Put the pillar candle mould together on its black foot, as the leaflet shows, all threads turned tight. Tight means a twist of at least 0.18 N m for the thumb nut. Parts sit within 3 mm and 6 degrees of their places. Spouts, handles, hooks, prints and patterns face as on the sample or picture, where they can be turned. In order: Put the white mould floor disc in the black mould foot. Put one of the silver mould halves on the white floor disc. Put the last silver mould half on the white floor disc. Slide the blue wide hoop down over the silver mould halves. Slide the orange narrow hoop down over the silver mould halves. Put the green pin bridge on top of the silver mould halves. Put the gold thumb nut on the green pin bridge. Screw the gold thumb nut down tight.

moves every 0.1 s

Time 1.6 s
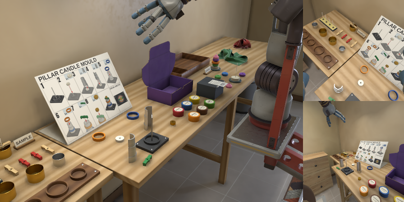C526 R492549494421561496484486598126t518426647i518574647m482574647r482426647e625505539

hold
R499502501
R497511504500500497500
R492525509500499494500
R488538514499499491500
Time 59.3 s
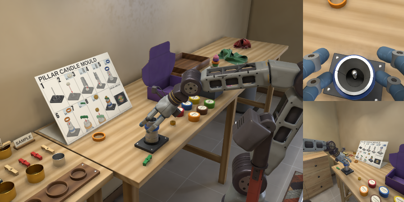C526 R498647511441577522536501593062t518461647i518539647m482537647r482463646e627588478

R500497500m500501500r500498500
R500494500m500502500
R500492500
R500491500
R500493500
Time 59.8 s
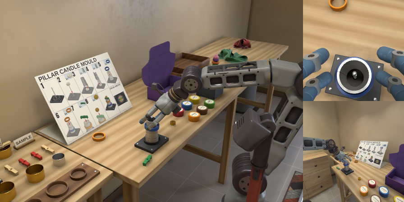C526 R498643511441577522536501593062t518461647i518539647m482539647r482461646e627588478

hold
hold
hold
R500500500499500496500t500504500i500497500m500496500r500503501
R500500500497500491500t500507500i500493500m500493500r500507501
R500501500494500485500t500510500i500490500m500490500r500510500
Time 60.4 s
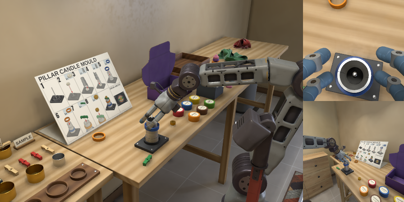C526 R498643510445581521536500593056t518464647i518537647m482536647r482464647e624587478

R500502500492500480500t500507500i500493500m500494500r500507500
R500502500491500478500t500510498i500486497m500486497r500514497
R501502499490500477500t500523492i500468488m500467488r500532488
R501503499490500478500t500529488i500460481m500458480r500541481
R501504499491500480500t500520491i500472486m500460481r500536483
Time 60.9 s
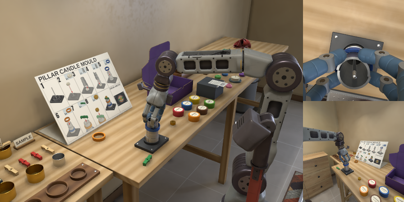C526 R500644510481598507536501593007t519487641i518510640m482524645r482477645e603583482

R500504500493500484500t500485506i500518507m500502502r500497502
R499504500495500488500t499478508i500525509m500503502r500497502
R499504500498500493500t499476507i500528509m500504502
Rt500492502i500520504
Rt500502499m500501500
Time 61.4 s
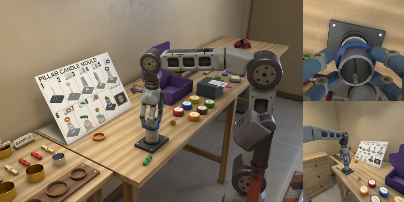C526 R500645510500600500536500593049t518468648i518533648m482527647r482474647e591582485

Rt500506499i500499500m500499500r500501500
Ri500491498
Ri500489498
hold
hold
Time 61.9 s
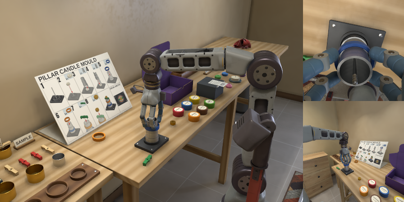C526 R500645510500600500536500593039t518474647i518528647m482526647r482474647e591582485

hold
Ri500498500
R500500499499500500500
Ri500497500
hold
Ri500497499
hold
R500501500i500496499
R500503500
R500506500i500496499
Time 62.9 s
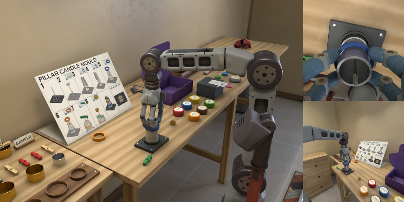C526 R500646510500600500536501593038t518474647i518527647m482526647r482474647e591582485

R500509500r500500499
R500512499
R500515499
R500516499i500495500
R500517499i500495499
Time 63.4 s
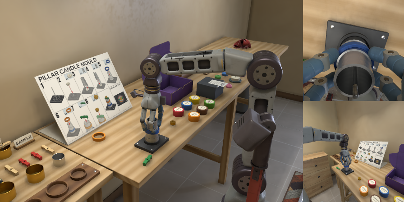C526 R500650510499600500536500593038t518474647i518527646m482526647r482474646e591582485

R500517499
R500516499
R500513499i500494500
R500511499i500494500r500501501
R500513499i500494500
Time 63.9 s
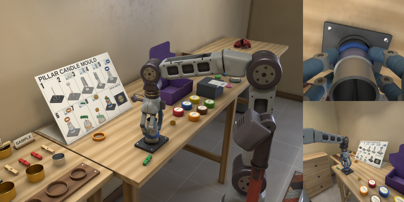C526 R500655510499600501536500593038t518473647i518527647m482526645r482473646e591582485

R500513499t500501499
Ri500494499m500501503
Rt501502500r500503500
Rt500504499i500492498m500499502r500507498
Rt500507498i500489497m500496501r500510497
R500508499t500503499i500493498m500499502r500506498
R500505499t500496500i500502499m500504502r500499499
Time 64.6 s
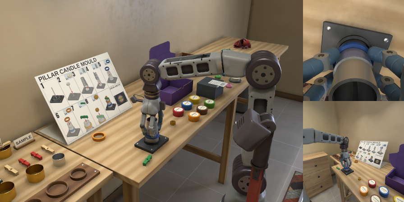C526 R500655510500600501536499593036t519475646i518526647m482525644r482473647e590582485

R500502499t500491501i500507500m500508503r500494500
R500500499t500491501i500508500m500509503r500493500
Rm500510503
R500500500t500498500i500503500
Rm500502500
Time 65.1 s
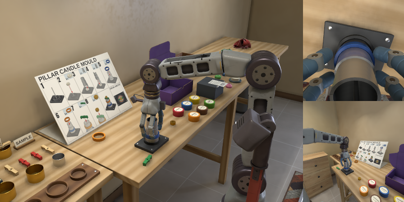C526 R500655509500600500536500593053t519466647i518534647m482535647r482466646e591582485

Rm500499500
R500499500t500498500i500502500m500501500r500498500
R500494500501500501500t500495500i500506500m500504500r500494500
R501485500501500502500t500492500i500508500m500507500r500492500
R501471500502499505500
R498461500503498508500m500504500
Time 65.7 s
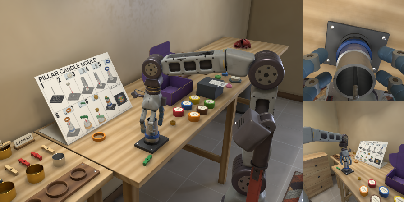C526 R500648510496600501535500594067t519458647i518541647m482540647r482459646e594582485

R489460502503498510500
R477467504504498512500
R464487507505497514500
R455506509505497515500
R450516510505497515500
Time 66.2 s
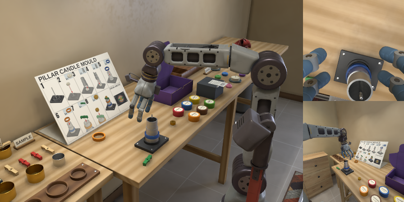C526 R485637512473596507531501595069t519457647i518542647m482542647r482458646e593582485

R450517510505497515500
R450518510505497515500
R450518510505498515500
R449517509505498514500
R450518509504498513500
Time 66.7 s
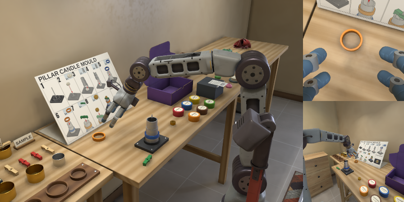C526 R457645517449585513526501597069t519457647i518542647m482542647r482458646e581583488

R454519509504498511500
R462520508503498509500
R478519504
R493517502
R499510500
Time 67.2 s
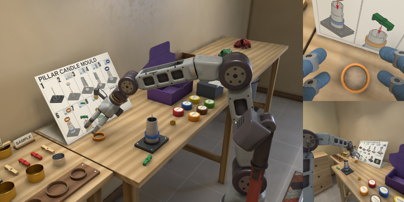C526 R441654519439578514523500597069t519457647i518542647m482542647r482458646e570585490

hold
hold
hold
R501506500
R501512500
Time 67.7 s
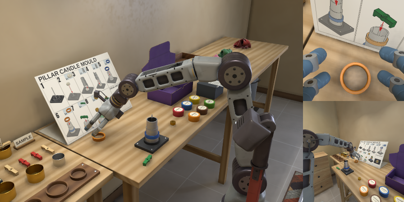C526 R441657519439578514523500597069t519457647i518542647m482542647r482458646e569585490

R500518500
R500520500
R500517500
R500511500
hold
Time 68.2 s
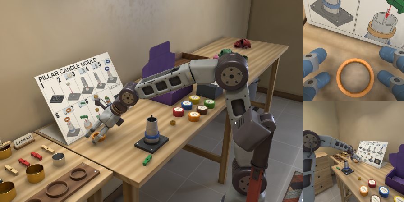C526 R441665519439578514523500597069t519457647i518542647m482542647r482458646e567586491

R500502500
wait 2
Rt500502500i500498500m500499500r500502500
Rt500505500i500495500m500495500r500505500
Rt500509500m500492500
Rt500505500i500495500m500495500r500505500
Rt500505500i500495500m500495500r500505500
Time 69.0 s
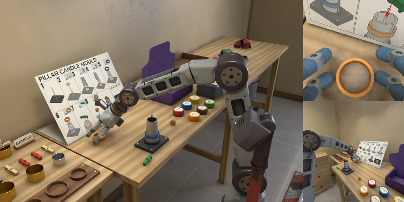C526 R441665519439578514523500597056t519465647i518537647m482537647r482463646e567586491

Rt500503500i500495500m500495500r500505500
Rt500504499i500494499m500493499r500506499
Rt500515496i500479495m500478494r500521495
Rt500524493i500467489m500466488r500533489
Rt500496501i500504501m500499500r500501500
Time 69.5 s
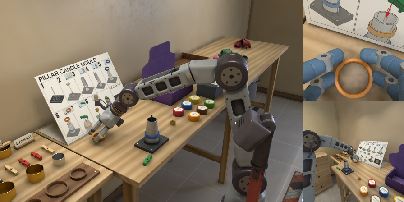C526 R441665519439578514523500597011t519484642i518511640m482532646r482468646e567586491

Rm500500501r500500501
Rt500485504
hold
R500499500m500498500r500503500
R500495500m500497500
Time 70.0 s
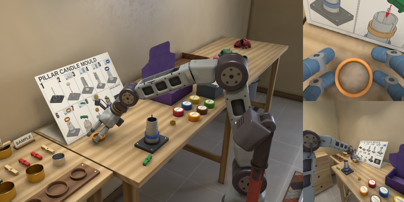C526 R441665519439578514523500597047t519468647i518531646m482534647r482466647e567586491

R502488499r500504500
R509478498
R518471497m500496499
R529470495r500504499
R538472493500501500500
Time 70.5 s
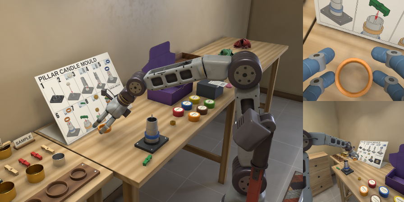C526 R451652518439578514523500597047t519468647i518531646m482534647r482467647e577584489

R543473493m500495499r500505499
R543474493
R543475492r500505499
R543475492499500500500
R543474493m500494500r500506499
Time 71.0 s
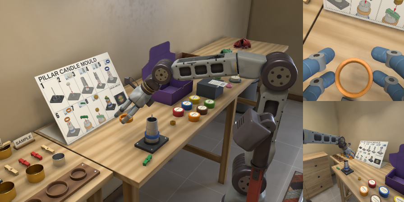C526 R474638514438577514524501597047t519468647i518531646m482533647r482467647e602583483

R542474493500501500500
R543476492
R542480493m500494499
R535495494
R526511495m500493499r500507499
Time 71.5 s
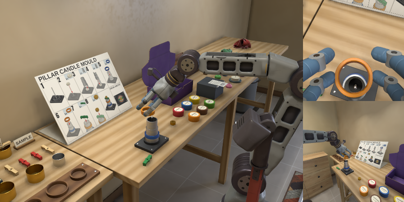C526 R495630511438577515525501597047t519468647i518531646m482533647r482467647e623587476

R515517498
R506514499m500493498
R501508500
hold
Rr500508498
Rm500493499
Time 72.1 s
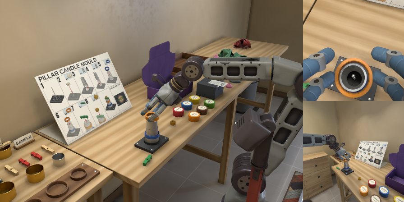C526 R498635511438577515525501597047t519468647i518531646m482533646r482467647e627588475

R499501500m500492499
R499502499499500500500
R500504499r500508499
R500505500
R500505500500500501500m500491499
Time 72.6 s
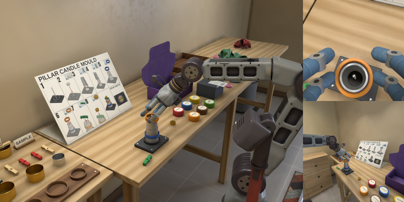C526 R498637511438577514525502597047t519468647i518531646m482533647r482467646e627588475

R500505500r500509499
R500506500
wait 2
Rm500491498
hold
Rt500498500i500502500m500493499r500508499
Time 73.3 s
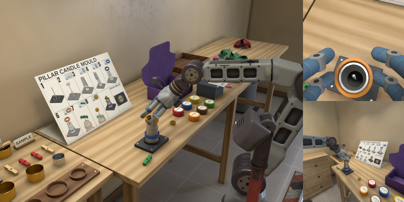C526 R498638511438577514525502597047t519468647i518531646m482533646r482467647e627588475

Rt500495500i500506500m500496499r500505499
Rm500497499r500504499
Rm500498499r500503499
Rm500498500r500503499
Rm500499500r500502499
Rm500499500r500502500
R500500500m500499500r500501500
Rm500500501
Rm500501500r500500501
R500499500m500501500
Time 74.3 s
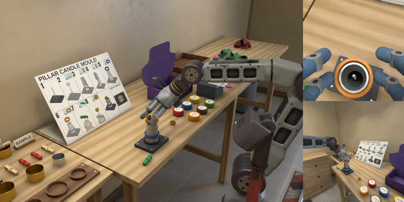C526 R498638511438577514525502597058t519463647i518537646m482535647r482466646e627588475

R500495500m500502500r500499500
R500491500r500499500
R500490500r500498500
R500491500m500501500
R500494500
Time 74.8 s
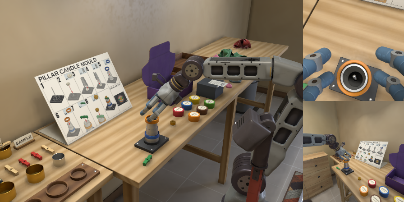C526 R498635511438577514525502597058t519463647i518537646m482536647r482464647e627588475

hold
hold
hold
R500501500500500495500t500504500i500497500m500497500r500504500
R500501499499500490500t500507500i500493500m500493500r500507500
R500501499497500484500t500510500i500490500m500490500r500510500
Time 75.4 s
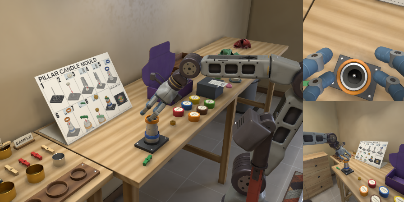C526 R498634510443581514525501597052t519467647i518535646m482534647r482466647e624587476

R501501499495500480500t500505500i500489500m500490500r500505500
R501502500493500477500t500505500i500495500m500495500r500505500
R501502499493500476500t500504500i500496500m500496500r500505500
R501503499493500476500t500510497i500489497m500488496r500514496
R501503499494500478500t500501500i500499500m500499500r500501500
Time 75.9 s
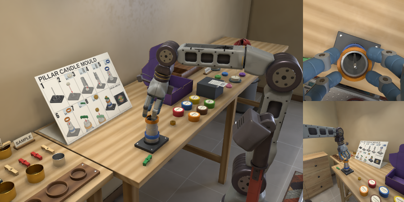C526 R500636510480598505525500597030t519477646i518523646m482523646r482477646e603583482

R500503500495500483500t500499501i500501501m500501501r500499501
R499502500496500488500
R499501500498500493500
hold
hold
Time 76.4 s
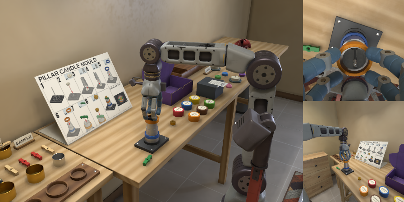C526 R500636509500600500525500597032t519476647i518524647m482523647r482476647e591582485

R500503500
R500507500
R500510500
R500513500
R500517500r500500499
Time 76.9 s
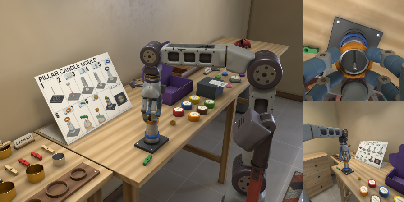C526 R500639510500600500525500597032t519476647i518524646m482523646r482476647e591582485

R500518500m500501500
R500521500
R500521500t499501499
R500516500
R500515499m500501502
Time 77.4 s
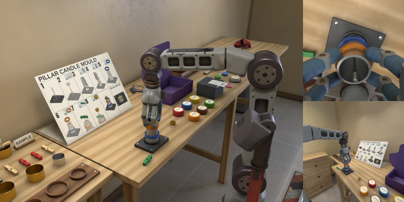C526 R500644510500600501525499597032t518476647i518523646m482523645r482476646e592582485

R500513499i500500501
Rt500506498i500493499m500494499r500508498
hold
Rt500506499i500493499
Ri500492499m500494500r500509498
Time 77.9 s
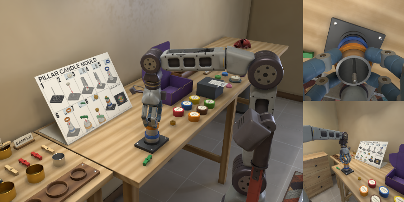C526 R500645510499600502525499597029t518477645i518523645m482522644r482475646e592582485

Rt500506499i500491499m500493500r500510498
R500514499t500507498i500490498m500492499r500512497
R500516499t500508498i500488498m500491499r500513496
R500516499t500508497i500489498m500491499r500514496
Rt500509497i500488498m500489499r500515495
Rt500510497i500486498m500488499r500517495
hold
R499515499t500508498i500490498m500491499r500513496
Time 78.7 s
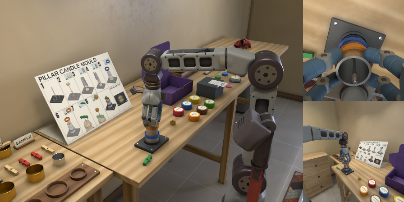C526 R500645510499600502525499597026t519478646i518521644m482520643r482476646e592582485

R499512499t500503500i500496500m500497500r500504499
R500507499t500499500i500501500m500501500r500499500
R500503499
R500500499t500498500i500501500m500501500r500498500
Ri500501500m500501500r500498500
